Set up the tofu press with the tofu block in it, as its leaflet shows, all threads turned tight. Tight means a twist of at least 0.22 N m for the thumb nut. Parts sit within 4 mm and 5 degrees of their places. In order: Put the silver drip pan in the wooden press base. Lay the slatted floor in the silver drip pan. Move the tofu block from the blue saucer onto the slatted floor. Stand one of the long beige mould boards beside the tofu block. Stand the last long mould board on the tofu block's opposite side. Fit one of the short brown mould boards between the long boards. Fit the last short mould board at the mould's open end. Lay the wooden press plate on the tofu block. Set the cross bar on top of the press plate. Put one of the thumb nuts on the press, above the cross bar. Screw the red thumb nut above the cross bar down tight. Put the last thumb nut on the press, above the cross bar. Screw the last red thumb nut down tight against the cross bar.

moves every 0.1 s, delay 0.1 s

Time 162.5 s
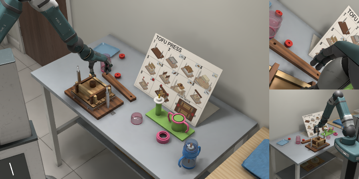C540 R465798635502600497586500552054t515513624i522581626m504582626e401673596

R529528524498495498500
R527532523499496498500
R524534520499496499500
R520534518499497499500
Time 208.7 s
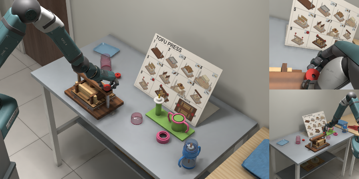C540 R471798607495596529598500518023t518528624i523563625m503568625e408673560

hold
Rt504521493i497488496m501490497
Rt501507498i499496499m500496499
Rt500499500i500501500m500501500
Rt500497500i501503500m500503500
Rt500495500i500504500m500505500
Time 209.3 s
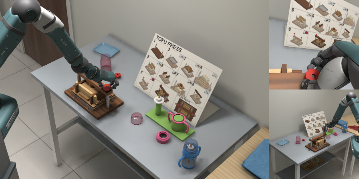C540 R471798606495596529599500517028t519526624i524567626m504570625e408673560

R501500497500501500500t498488500i499512499m500512500
Rt497489500i499512499m500511500
Rt498493500i498509499m500504500
R500498500t498499500i498502500m500498500
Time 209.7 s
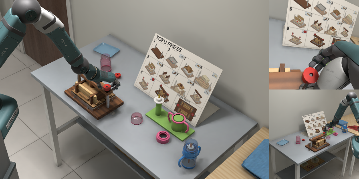C540 R471798605495595529599500516049t516516624i523578625m504581625e408673559

R500488501
R501478505499498500500t499498500i500501500m500501500
R503476519497494499500i500501500
R505481533496489498500
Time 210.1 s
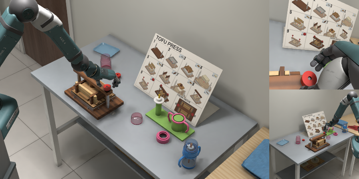C540 R472792607495596528598500518050t515515624i521579625m504579625e405669558

R506490544495487498500
R507496549494485498500
R507500551494485497500
R507504551495485497500
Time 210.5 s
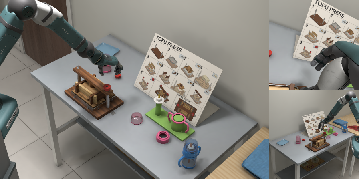C540 R474788626493598519592499538052t515513624i521580625m504580625e406674566

R506513548495486497500
R505523544496488497500
R505531540497489497500
R504535537497490497500
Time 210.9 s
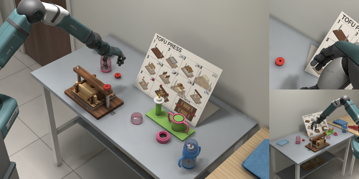C540 R477797647494599509582499557052t515513624i521580625m504580625e410687578

R504537535497491497500
R505537535497491497500
R505536535497491497500
R504535533497491497500
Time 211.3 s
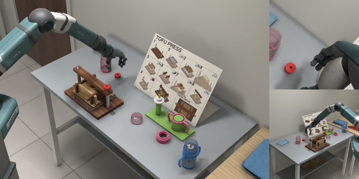C540 R479811660497600504574500567052t515513624i521580625m504580625e414706588

R503528526498493498500
R502520518499496498500
R501510509500498499500
hold
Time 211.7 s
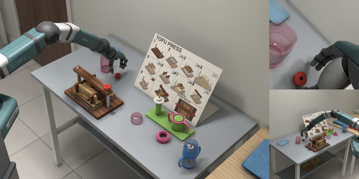C540 R480821670499600500568501574052t515513624i521580625m504580625e415720592

hold
hold
R501506500
R501513500
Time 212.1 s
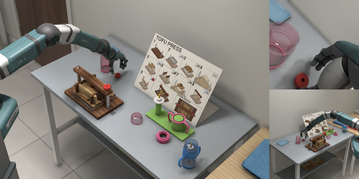C540 R481822670499600500568500574052t515513624i521580625m504580625e415721592

R500516500
R500516500t500506500i500495500m500495500
R500515500
R500513500m500495500
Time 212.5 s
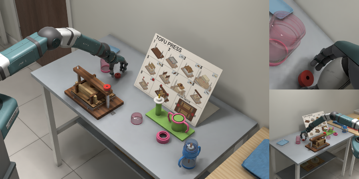C540 R481828671499600500568500574047t515516624i521577625m504578625e416726593

R500507500t500504500i500496500m500495500
Ri500496500m500495500
Rt500503500m500495500
Rt500503500i500496500m500495500
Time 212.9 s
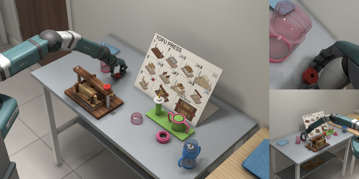C540 R481831670499600500568500574037t515520624i521572625m504572625e416728593

Rt500503500m500495500
Rt500503500i500496500m500495500
Rt500503500i500497500m500495500
Rt500499500i500496500m501500500
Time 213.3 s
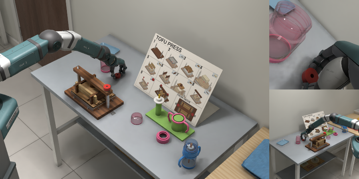C540 R481831670499600500568500574030t515523624i521568625m504566625e416728593

R500498500i500501500m500499500
R498487499t500505499i500499500m500498499
R494475497t501511498i500496499m500496499
R486466493500499500500m500497499
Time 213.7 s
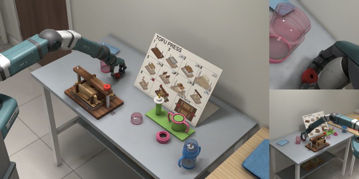C540 R480828670499600500568500574029t515523624i521568625m504566625e415722593

R478462489500498500500i500495499m500496499
R474460488500498500500t500509499i499494499m500495499
R472460487t500510498i499493498m500495498
R472460487499498501500t500512498m501495498
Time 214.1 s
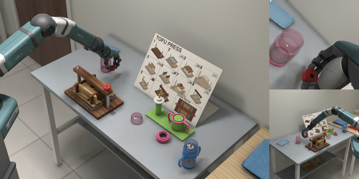C540 R471811666500600501566499575027t516524624i521567625m504565626e409700589

R472461487499498500500t500513497i500493498
R471463486499497500500
R468467485499497501500
R462479482499497501500
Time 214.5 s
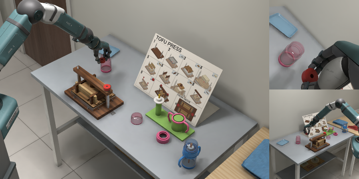C540 R459795659500600501563499578027t515524624i521567625m504565625e401682582

R458491480500497501500
R456498480500496500500
R458501481499496500500
R466502485499496501500
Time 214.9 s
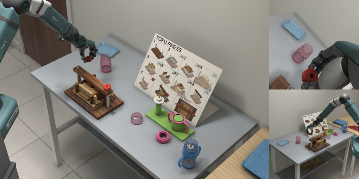C540 R441791650500600501559499581027t515524624i521567625m504565625e392672577

R477502489t501510498i499495499
R487501495t501509498m500496499
R495500499500499500500t500508498i500496499
hold
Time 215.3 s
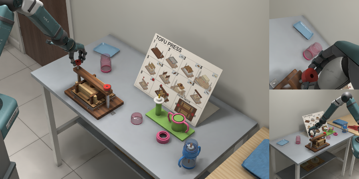C540 R432792646500600501557500582027t516524624i521567625m504565625e389670575

hold
R501504500
R501507500
R501508500
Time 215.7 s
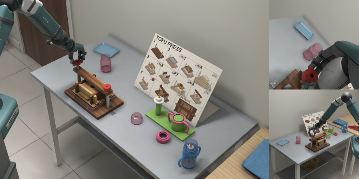C540 R433793646500600500556500583027t515524624i522567625m504565626e390671576

R501507500
hold
R500501500
hold
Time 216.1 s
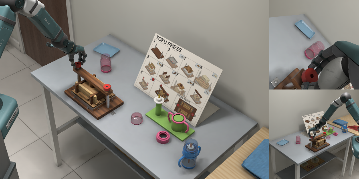C540 R433795646500600500556500583027t515524624i522567625m504565626e391672577

hold
R500503500
R500506500
hold
hold
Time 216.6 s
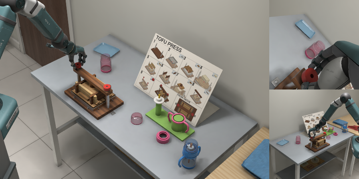C540 R433797646500600500556500583027t515524624i522567625m504565625e391673578

Rt501510498i499496499
hold
Rt500507499i499497499m500497499
Rt500502500i500499500m500499500
Rt500499500i501501500m500501500
Rt500497500i501503500m500503500
Rt500495500i500505500m500505500
Rt500485500i500515501m500518500
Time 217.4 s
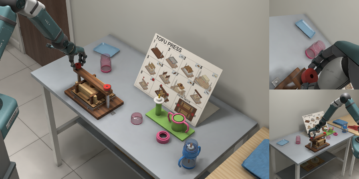C540 R433797646500600500556500583032t515521624i522569625m504567626e391673578

Rt500489500
Rt500493500m500511499
Rt500499500i499503499
hold
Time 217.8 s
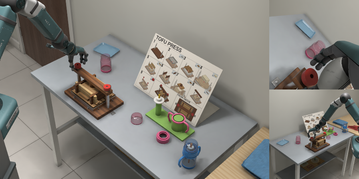C540 R433797646500600500556500583058t515510624i522583626m504583625e391673578

hold
hold
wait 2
R504500514500499500500
R507500527500498500500
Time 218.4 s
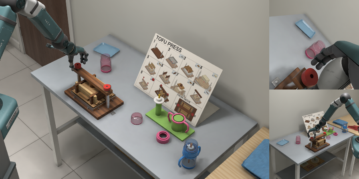C540 R433797649500600501556500583058t515510624i521583625m504583625e391673579

R506501525500498500500
R505500518
R508500512t498512500
R511500509t495514500
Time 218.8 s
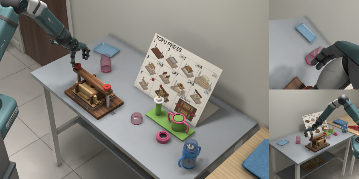C540 R435797656500600500555500584068t522501624i521583625m504583625e392677582

R513500505501501499500t491516500
R513501499501502500500t490514500
R513501493500502500500
R508502489500501500500t486502499
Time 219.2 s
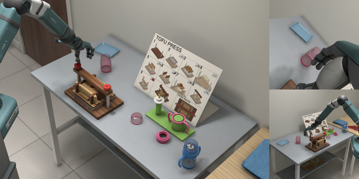C540 R441797656500600501558500582048t519520624i521583625m504583625e395678582

R501501488500501499500t489497499
R496500488t492494500
R493501490t497491501
R491501492500499500500t501490501
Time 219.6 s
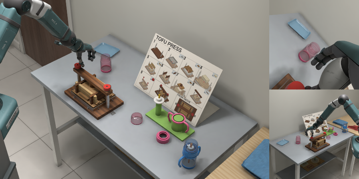C540 R441797652500600501558499581049t506519623i521583625m504583625e395676580

R488501496t503489501
R487501501500498500500t506491501
R487500507500497500500t509494501
R490500511500498500500t513498501
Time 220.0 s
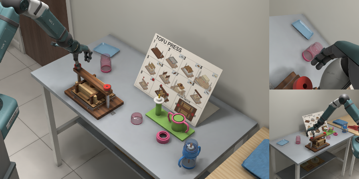C540 R436797652500600500555499583065t501503623i521583625m504583625e393675580

R496500513500499500500t516505502
R503500515t517509501
R509500514t511513501
R512500510t504515500
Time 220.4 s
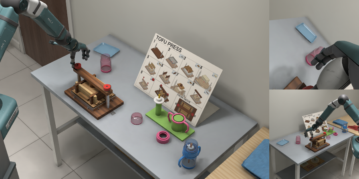C540 R436797657500600500554500584064t525505624i521583625m504583625e392677582

R513499503500502500500t499513500
R513499498t494510500
R512500494500502500500t491505500
R509501490500502500500t490500500
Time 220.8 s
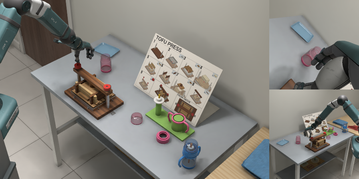C540 R441797657500600500557500582049t525519624i521583625m504583625e395678582

R503502488500502500500t491495500
R497502487t490491501
R492502488t492487501
R488502490500499500500t495484501
